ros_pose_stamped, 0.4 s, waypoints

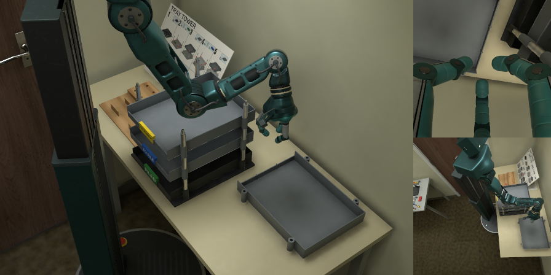R 474 -4 243, -5 11 -99, -29 95 12, 30, tips 0 -23 152, 20 12 152, -20 12 153. Base. Camera 187 -1197 1363, 5 73 -68, 100 -7 0
pose: {position: {x: 0.4744, y: -0.0043, z: 0.2432}, orientation: {x: 0.149, y: -0.987, z: -0.060, w: 0.015}}
gripper: {position: 0.0297}
thumb: {thumb_x: 0.0000, thumb_y: -0.0230, thumb_z: 0.1525}
index: {index_x: 0.0202, index_y: 0.0117, index_z: 0.1525}
middle: {middle_x: -0.0201, middle_y: 0.0116, middle_z: 0.1526}
base: {forward: 0.0000, left: 0.0000, turn_left: 0.000}

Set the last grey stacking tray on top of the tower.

pose: {position: {x: 0.4735, y: -0.0659, z: 0.1750}, orientation: {x: -0.117, y: -0.989, z: -0.090, w: 0.024}}
gripper: {position: 0.0296}
thumb: {thumb_x: 0.0000, thumb_y: -0.0223, thumb_z: 0.1524}
index: {index_x: 0.0201, index_y: 0.0120, index_z: 0.1524}
middle: {middle_x: -0.0191, middle_y: 0.0113, middle_z: 0.1526}
base: {forward: 0.0001, left: 0.0000, turn_left: 0.000}
